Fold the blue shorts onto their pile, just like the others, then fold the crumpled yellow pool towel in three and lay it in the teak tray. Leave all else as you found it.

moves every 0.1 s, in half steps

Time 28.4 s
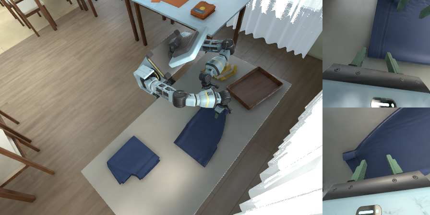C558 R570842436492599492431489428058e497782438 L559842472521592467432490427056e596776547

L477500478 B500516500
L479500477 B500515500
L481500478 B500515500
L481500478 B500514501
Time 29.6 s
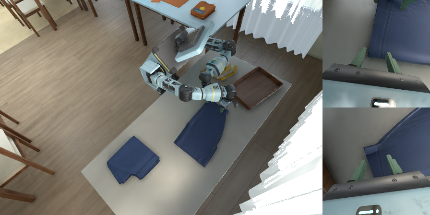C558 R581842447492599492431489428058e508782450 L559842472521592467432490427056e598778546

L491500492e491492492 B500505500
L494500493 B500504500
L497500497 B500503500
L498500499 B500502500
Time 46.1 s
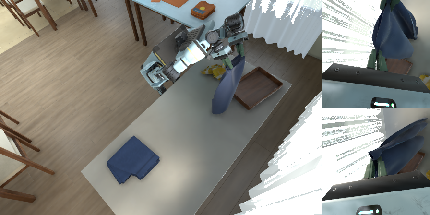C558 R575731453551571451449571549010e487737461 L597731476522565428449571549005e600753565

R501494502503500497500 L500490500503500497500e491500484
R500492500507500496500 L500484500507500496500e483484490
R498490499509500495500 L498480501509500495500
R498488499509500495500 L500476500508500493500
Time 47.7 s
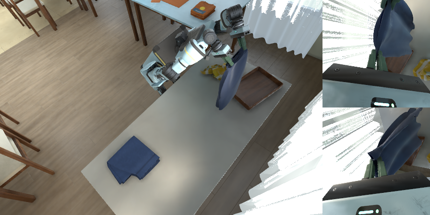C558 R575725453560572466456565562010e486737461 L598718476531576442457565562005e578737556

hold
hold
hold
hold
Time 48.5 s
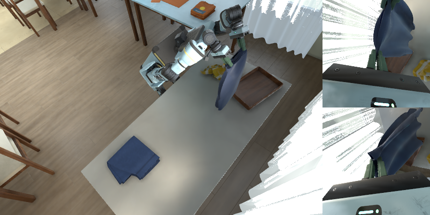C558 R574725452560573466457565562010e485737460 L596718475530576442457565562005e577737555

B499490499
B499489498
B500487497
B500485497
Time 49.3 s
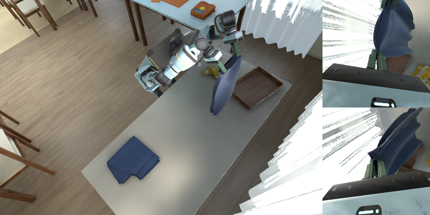C558 R562725441559572465458565563010e474737451 L585718464529575441458565563005e568737544

B499477496
B500475495
B499473495
B499472496
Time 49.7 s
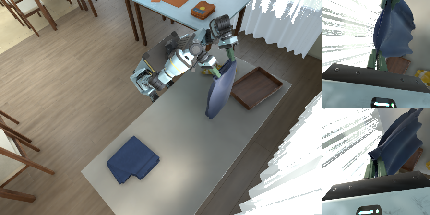C558 R553725432559573464458565564010e465737443 L576718454529576441458565563005e560737536

B499470495
B499469495
B499468495
B499467495
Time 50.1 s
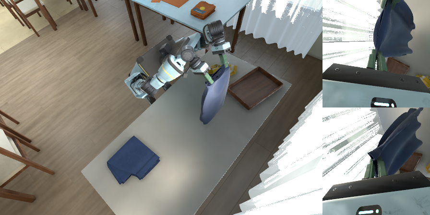C558 R541725422558572463459565564010e454737434 L564718444528576441459565564005e550737525

B499466494
B498465494
B498463494
B499462494
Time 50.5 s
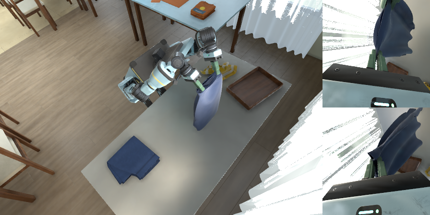C558 R527725410558572462461565565010e441737424 L551718432527575440461565565005e538737514

B499462493
B498462493
B498461493
B499460494
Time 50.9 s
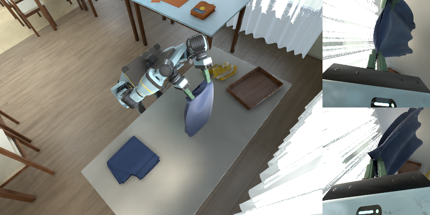C558 R512725397557572461462565566010e426737414 L536718419525575440462565565005e525737501

B499459494
B498459493
B498459493
B498459493
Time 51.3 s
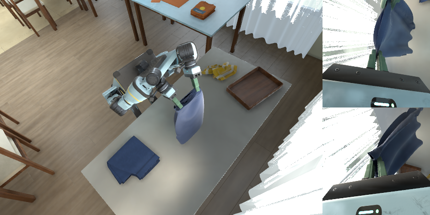C558 R495725384556572460463565566010e410737402 L520718405524576439463565566005e511737488

B499459493
B499459493
B499459493
B498459493
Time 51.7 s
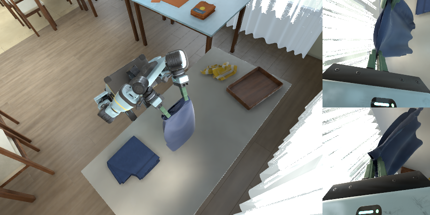C558 R479725371555573459465565567010e394737391 L504718392523576439465565567005e496737475

B498459493
B498460494
B499460494
B499461494
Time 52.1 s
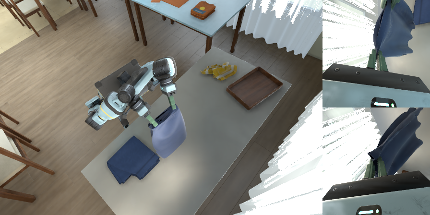C558 R464725361555572458466565568010e377737381 L489718381522576438466565568005e482737462

B499461493
B498462493
B498463494
B498464494
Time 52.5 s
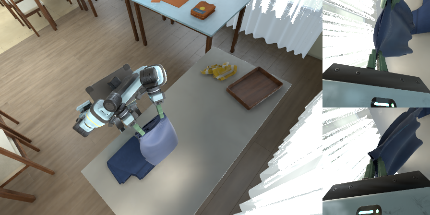C558 R448725350554572457467565568010e362737372 L474718369521576438467565568005e468737451

B499465494
B499466494
B499467495
B499468495
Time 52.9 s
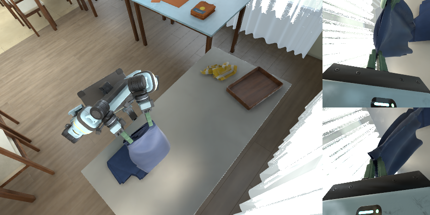C558 R432725339553572456468565569010e348737363 L458718358520576437468565569005e455737441

B499469495
B499470495
B499472495
B499474496
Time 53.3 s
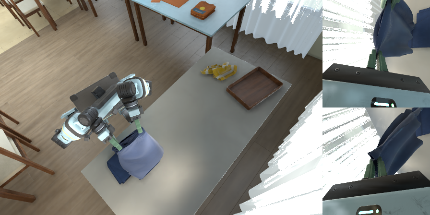C558 R421725332552572455469565569010e335737356 L447718350519576437469565569005e444737432

B499475496
B499477496
B499478496
B499480497
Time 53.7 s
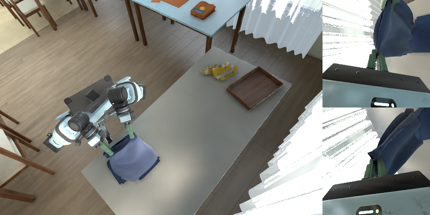C558 R411725325552572455470565570010e326737351 L437718344518576437470565570005e435737425

B500481497
B500483497
B499485497
B499487498
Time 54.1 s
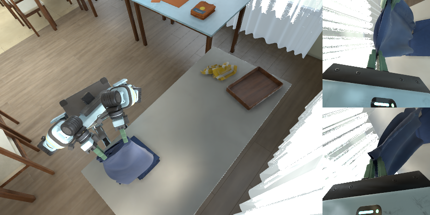C558 R403725320551573454471565570010e318737347 L430718338517576437471565570005e428737421

B500489498
B500491499
B500493499
B500495499
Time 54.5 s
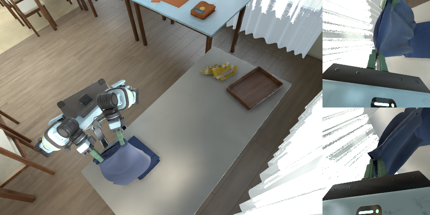C558 R399725318551572454471565570010e315737345 L426718336517576437471565570005e425737418

B500497499
hold
hold
hold
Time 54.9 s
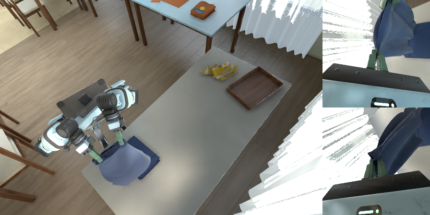C558 R399725318551572454471565570010e314737345 L426718336517576437471565570005e424737417

hold
hold
hold
hold
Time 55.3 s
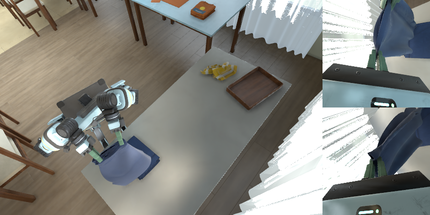C558 R399725318551572454471565570010e314737345 L426718336517576437471565570005e424737417

hold
hold
hold
hold
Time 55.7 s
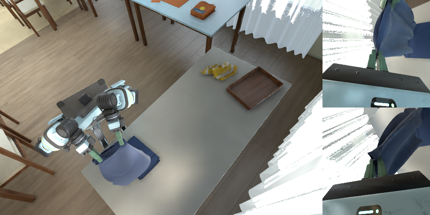C558 R399725318551572454471565570010e314737345 L426718336517576437471565570005e424737417

hold
hold
hold
hold
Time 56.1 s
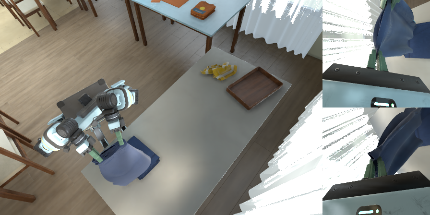C558 R399725318551572454471565570010e314737345 L426718336517576437471565570005e424737417

hold
hold
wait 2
R500500500 L500500500
hold
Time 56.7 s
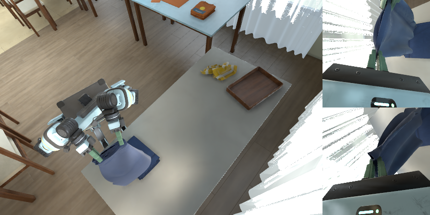C558 R399725318551572454471565570010e314737345 L426718336517576437471565570005e424737417

R500502500e496496495 L500502500e511500501
Re493492492 Le519498501
Re490490488 Le523496502
Re490488488 Le523494502
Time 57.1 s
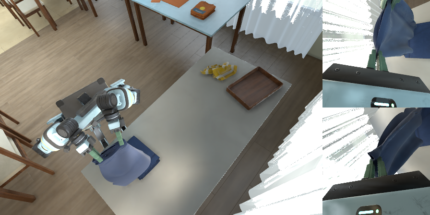C558 R399725318551572454471565570010e312736343 L426718336517575437471565570005e427736418

Re488486487 Le523494502
Re488486487 Le526492503
Re487484485 Le526492503
R500502500e485482486 Le528490502
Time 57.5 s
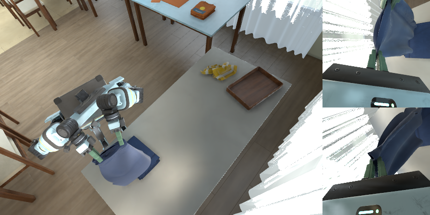C558 R399725318551572454471565570010e310732341 L426718336517575437471565570005e433735418

Re485480486 L500502500e528488504
Re485478486 Le526488505
Re486478487 Le524488505
Re486478487 Le523486506
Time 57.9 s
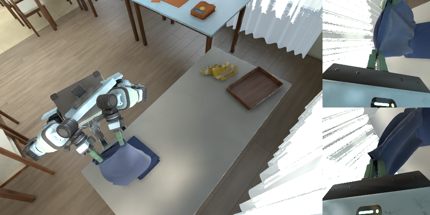C558 R399725318551572454471565570010e307728338 L426718335517575437471565570005e438732419

Re486476489 Le521484506
Re485476490 Le519484507
Re485476492 Le517484508
Re488476493 Le515484508
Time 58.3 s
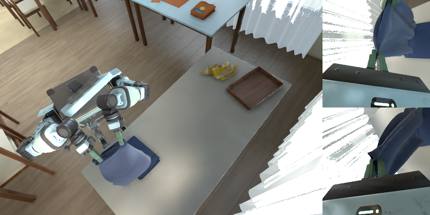C558 R399725318551572454471565570010e304723336 L426718335517575437471565570005e442729421

Re488476495 Le514482511
R498500501e486474496 Le512482511
Re487474498 L501500502e512482511
Re487472500 Le508480512
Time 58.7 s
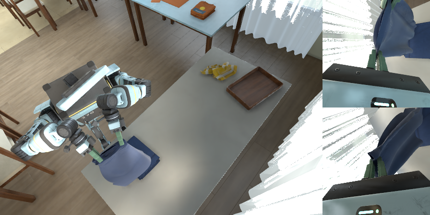C558 R399725318551572454471565570010e301717335 L426718335517575437471565570005e445725423

R500498500e488472501 Le506480513
Re490474503 L500498500e504480513
Le501482512
R499502502e493486504 L498500501e500488508
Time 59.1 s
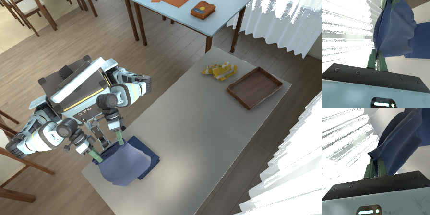C558 R399725318551572454471565570010e299712335 L426718336517575437471565570005e446721426

R499500502e495488504 Le499492504
R499488502e495490504 L499490502
Re499494502
R500504500 L501504502
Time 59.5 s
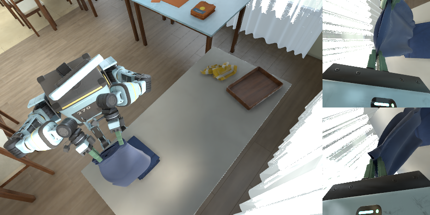C558 R399725318551572454471565570010e298710336 L425717336517576437471565570005e446720426

hold
L501494502
hold
hold
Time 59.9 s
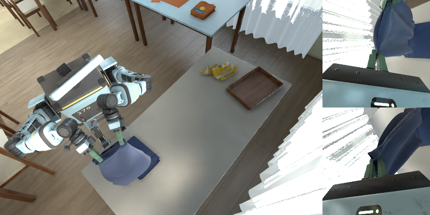C558 R399725318551573454471565570010e299710336 L426718336517576437471565570005e446720427

hold
hold
hold
hold
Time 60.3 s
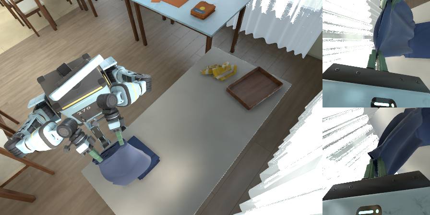C558 R399725318551573454471565570010e299710336 L426718336517576437471565570005e446720427

hold
hold
R499506502 L499506502500500500500
R497514505 L498512507
R498520507502500499500 L498520509502500501500
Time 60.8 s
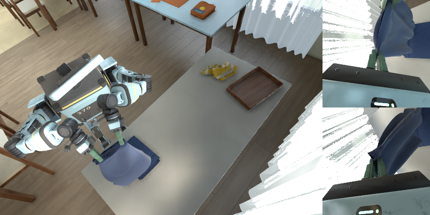C558 R399727318551573454471565570010e298711335 L425719336517576437471565570005e447721427

R496522509504500501500 L499524511
R497526511 L499526511502500501500
R495526512503498503500 L497526511503500503500
R494526516503498503500 L494526514505500503500
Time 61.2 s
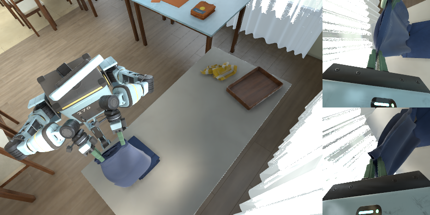C558 R398732321550574456470563572010e297713334 L425725338516577438470563571005e449724428

R492526517505498503500 L493524519505498503500
R488526522506498505500 L490524522506498505500
R484526525508498506500 L485526527507498504500
R483526528508498506500 L482528530510498505500
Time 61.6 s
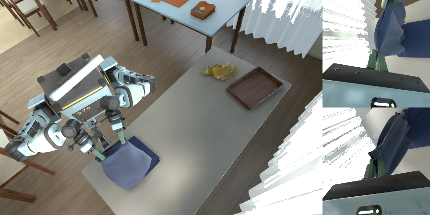C558 R396737324549577459468560573010e296715333 L423730342515580441467560573005e452726430

R482526530508496506500 L480528531510498505500
R478528531509496508500 L480528533509498508500
R478528533509496508500e491500498 L479528535509496508500
R479528535510496507500 L480530537510496507500
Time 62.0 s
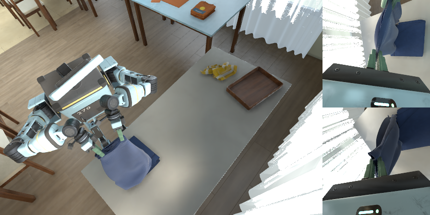C558 R392745332545582466462552576010e294716332 L419737350511584447462553576005e454729431

R481526535510496507500 L480528537510496507500
R480530533511496509500 L483530534511496509500
R482528532509496510500 L485530534511496509500
R486528531509496510500 L485532534511496509500
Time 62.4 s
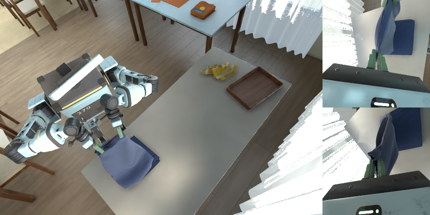C558 R388751339541587473457544579010e293718331 L415744357508589454457544579005e455732433

R489530532511494509500 L487530535511494509500
R491530532512494511500 L489532534512494511500e511506516
R491530532510492514500 L490534536512494513500e516498527
R493528533511492516500 L490534538513492515500e516504527
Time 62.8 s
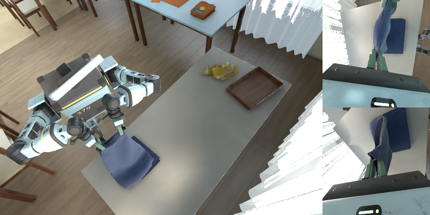C558 R386757346535592482450534580010e295720331 L412751365502592462451534580005e458734437

R495528533511492516500 L493534540513492515500
R495528533510492514500 L492534538511492516500
R494532531511492516500 L490536538511492516500
R494528531511492516500 L490534536511492516500
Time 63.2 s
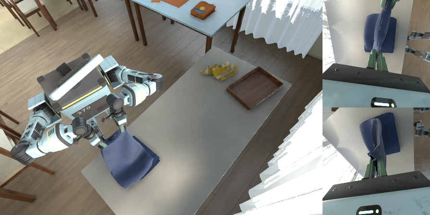C558 R385764353525597492442521579010e300722331 L410759373494595469442522579005e461738442

R493526533510492514500 L490534536511492516500
R491530534508492514500 L490534538511492516500
R491530532509492516500 L486536539509492516500
R489530534509492518500 L486538539509492516500
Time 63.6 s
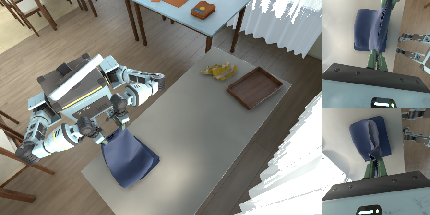C558 R383770360514599500436509576010e304725331 L408767381484596475436509576005e464744447

R489532534509492518500 L485538540509492516500
R489532534509492516500 L485538540509492518500
R491530534509492516500 L485538540509492518500
R490528530506492515500 L486534537509492516500
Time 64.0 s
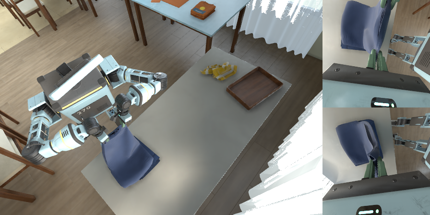C558 R381777367501600507431496573010e310728332 L405775390474594480431496572005e467751454

R491524528506494513500 L489530532506494513500
R494518523505494511500 L491524526505496511500
R494514516505496509500 L491518519505496509500
R496508509 L495510510
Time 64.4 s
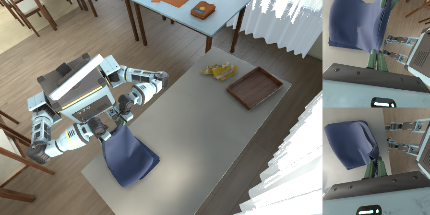C558 R380781372493599511429488569010e314730333 L403780395467593483429488570005e468755460

hold
R500500500 L500500500
hold
L500500500501500502500
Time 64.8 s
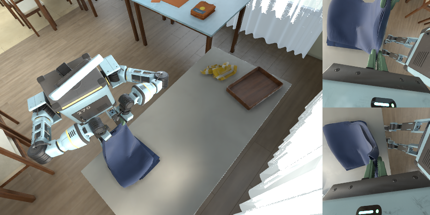C558 R379782373492599511429486569010e314731333 L402781396466593483429487569005e468755460

hold
hold
R500494500 L502492499
R499484498 L502484499
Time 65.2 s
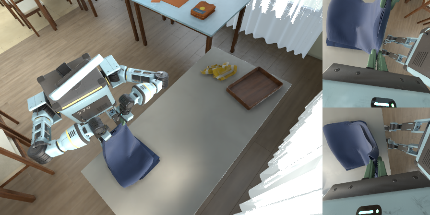C558 R379782373492599511429486569010e314730333 L402781396466592483429486569005e468755460

R501474498 L501474498502500499500
R501468496 L501466496
R501464496502502499500 L502462493502502499500
R503462495 L503460495
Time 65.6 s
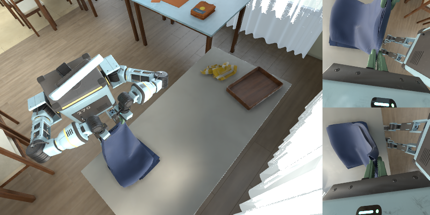C558 R380775372492599512430486570010e314727334 L403774395466593484429486569005e468752458

R503462495 L503460495
R502462493e493472506 L504460493
R504462491502502499500e488458510 L507462490502502499500
R509464487e493464510 L508462485501502498500
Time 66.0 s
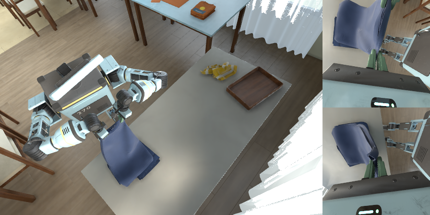C558 R380767370493599513430486570010e313721336 L404766393466593485430486570005e467748454

R513464482501502498500e498476509 L511462480501502498500
R514466477e503480510 L516464477
R514470477e500472513 L516468477502502499500
R514474483499502498500e504474513 L513472480
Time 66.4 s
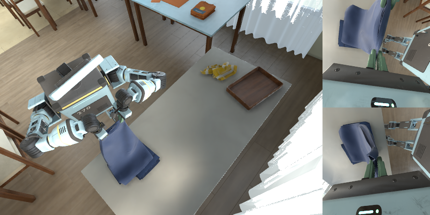C558 R383760366494599514431486571010e313716338 L407758388467593486431486571005e465743450

R509486489e504488507 L509486487
R503492495e501492504 L505492494
hold
hold
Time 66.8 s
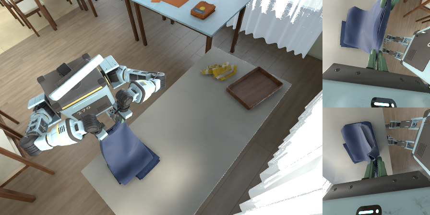C558 R384758364495599513431487571010e313714339 L408756387467594487431486571005e465742448

hold
hold
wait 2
R495502506 L495502506
R489504512502500501500 L489504512
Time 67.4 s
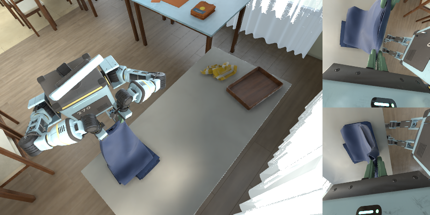C558 R384758365495599513431487571010e313714339 L407756387467594487431486571005e465742449

R484504517 L483506520501500502500
R481506520501498502500 L480508523
R478508523 L478508525501498504500
R476508526501498502500 L478508525
